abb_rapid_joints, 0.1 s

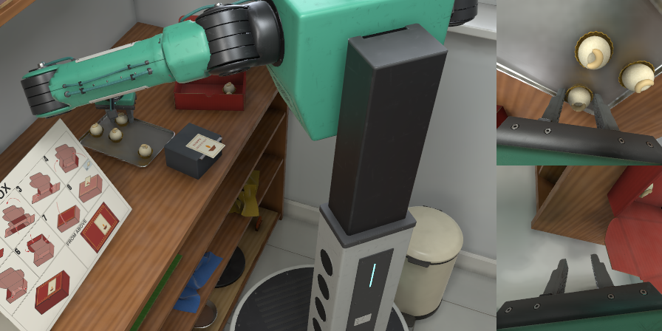R joints 71 32 -108 111 11 -69 100, 601 -81 976, 75 10 -65, -10 99 4, 38. L joints 49 61 -81 87 67 -47 8, 576 423 844, 24 -10 -96, 40 92 0, 45. Torso joints 806. Base. Camera -883 567 1999, 68 -25 -69, -35 -94 -1
T_ROB_R: MoveAbsJ [70.7,32.2,-107.9,110.6,10.6,-68.7,100.4], vmax, fine, tool0;
T_ROB_R: g_MoveTo 38.3;
T_ROB_L: MoveAbsJ [48.5,60.7,-81.1,87.3,67.2,-46.5,8.2], vmax, fine, tool0;
T_ROB_L: g_MoveTo 45.3;
Set_torso [805.6];
Set_base [0.0,0.0,0.0];

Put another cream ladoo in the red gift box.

T_ROB_L: MoveAbsJ [48.5,60.7,-81.1,87.3,67.3,-46.5,8.1], vmax, fine, tool0;
T_ROB_L: g_MoveTo 43.8;
Set_base [-0.1,0.0,0.0];
